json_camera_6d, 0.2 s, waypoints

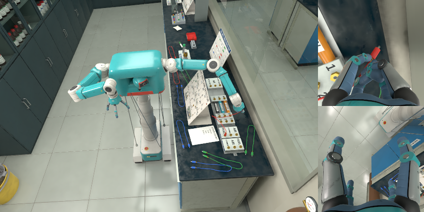R -283 16 1419, 8 66 74, 100 -8 -5, 126, tips 0 -73 123, 72 0 123, 0 72 123, -72 0 123. L 657 39 1650, 49 43 76, 71 -70 -5, 0, tips 0 -16 97, 8 0 124, 0 15 74, -8 0 124. Base. Camera 2226, -8 -66 -74
{"right": {"position": [-0.283, 0.016, 1.419], "rotation": [-0.026, -0.745, 0.667, 0.996, -0.076, -0.046], "gripper": 0.126, "thumb": [0.000, -0.073, 0.123], "index": [0.072, 0.000, 0.123], "middle": [0.000, 0.072, 0.123], "ring": [-0.072, 0.000, 0.123]}, "left": {"position": [0.657, 0.039, 1.650], "rotation": [-0.512, -0.562, 0.650, 0.707, -0.705, -0.052], "gripper": 0.000, "thumb": [0.000, -0.016, 0.097], "index": [0.008, 0.000, 0.124], "middle": [0.000, 0.015, 0.074], "ring": [-0.008, 0.000, 0.124]}, "base": [0.000, 0.000, 0.000]}

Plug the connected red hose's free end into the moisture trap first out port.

{"right": {"position": [-0.283, 0.016, 1.419], "rotation": [-0.026, -0.744, 0.668, 0.996, -0.076, -0.046], "gripper": 0.126, "thumb": [0.000, -0.073, 0.123], "index": [0.072, 0.000, 0.123], "middle": [0.000, 0.072, 0.123], "ring": [-0.072, 0.000, 0.123]}, "left": {"position": [0.642, 0.039, 1.627], "rotation": [-0.586, -0.481, 0.652, 0.745, -0.637, 0.199], "gripper": 0.000, "thumb": [0.000, -0.023, 0.085], "index": [-0.002, 0.000, 0.119], "middle": [0.000, 0.018, 0.079], "ring": [0.002, 0.000, 0.119]}, "base": [0.000, 0.000, 0.000]}
